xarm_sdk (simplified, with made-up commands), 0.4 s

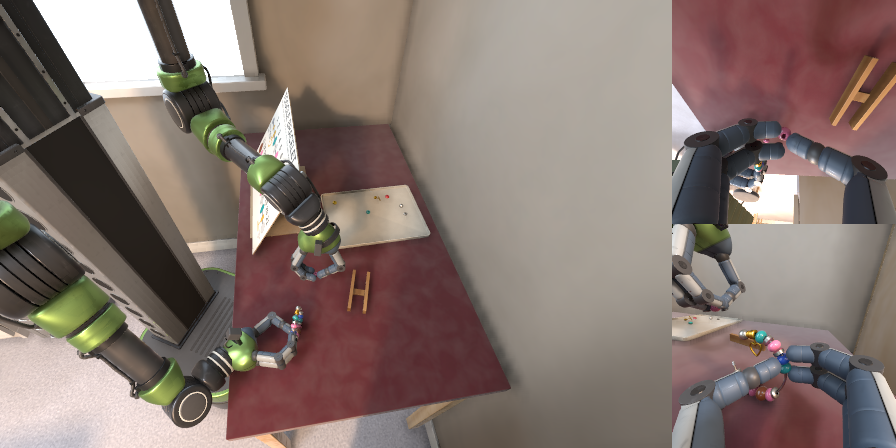R 472 -94 58, 80 60 4, 58 -79 19, 5, tips 0 -11 128, 12 11 130, -12 10 130. L 467 30 93, 2 -28 -96, 95 30 -7, 2, tips 0 11 129, 12 -11 131, -12 -6 130. Base. Camera 625 -303 732, -20 61 -77, 94 35 2
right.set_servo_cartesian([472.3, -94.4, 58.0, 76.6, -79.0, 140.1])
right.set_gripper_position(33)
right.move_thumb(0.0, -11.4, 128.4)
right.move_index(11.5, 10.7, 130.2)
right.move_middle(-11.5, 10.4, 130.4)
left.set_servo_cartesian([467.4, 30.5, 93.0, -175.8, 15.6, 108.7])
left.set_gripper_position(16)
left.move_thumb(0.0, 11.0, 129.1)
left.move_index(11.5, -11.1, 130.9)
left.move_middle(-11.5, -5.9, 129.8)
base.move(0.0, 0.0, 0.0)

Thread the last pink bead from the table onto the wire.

right.set_servo_cartesian([472.2, -94.5, 58.1, 76.5, -79.0, 140.2])
right.set_gripper_position(0)
right.move_thumb(0.0, -8.1, 126.9)
right.move_index(11.5, 5.6, 126.3)
right.move_middle(-11.5, 6.5, 128.5)
left.set_servo_cartesian([454.9, -26.3, 61.5, -184.8, 18.3, 90.1])
left.set_gripper_position(0)
left.move_thumb(0.0, 9.4, 128.4)
left.move_index(11.5, -6.3, 128.0)
left.move_middle(-11.5, -5.7, 129.7)
base.move(0.0, 0.1, 0.0)
